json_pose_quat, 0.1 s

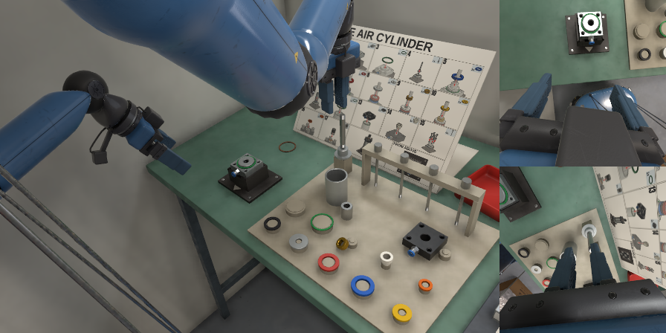R 620 -26 996, 0 1 -100, 94 -33 0, 26. L 353 203 955, 46 -19 -86, -39 -92 0, 94. Base. Camera -8 -416 1431, 53 58 -61, 64 -75 -15
{"right": {"position": [0.620, -0.026, 0.996], "rotation": [0.003, -0.817, -0.577, -0.001], "gripper": 0.026}, "left": {"position": [0.353, 0.203, 0.955], "rotation": [0.051, 0.947, -0.190, 0.255], "gripper": 0.094}, "base": [0.000, 0.000, 0.000]}

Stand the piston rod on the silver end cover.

{"right": {"position": [0.631, -0.038, 0.997], "rotation": [0.001, -0.829, -0.559, 0.001]}}
